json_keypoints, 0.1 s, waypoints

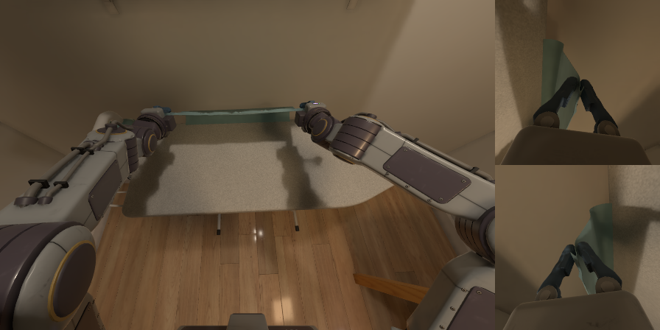R 602 -172 297, 89 4 -46, -46 -2 -89, 2. L 584 242 296, 88 4 -46, 46 3 89, 2. Base. Head 0 63. Camera 223 0 668, 45 0 -89, 0 -100 0
{"right": {"points": [495.6, -176.9, 352.5, 606.8, -172.0, 306.5, 596.8, -172.3, 287.4]}, "left": {"points": [477.4, 236.5, 352.2, 588.6, 241.9, 306.0, 578.6, 241.3, 286.9]}, "base": [0.0, 0.0, 0.000], "head": [0.000, 1.100]}

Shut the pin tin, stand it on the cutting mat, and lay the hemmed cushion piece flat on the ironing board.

{"right": {"points": [457.4, -175.8, 324.6, 564.9, -171.2, 270.4, 554.3, -171.7, 253.2]}, "left": {"points": [439.1, 237.7, 324.2, 546.4, 242.9, 269.9, 535.7, 242.4, 252.6]}, "base": [-0.3, 0.5, 0.000], "head": [0.001, 1.100]}
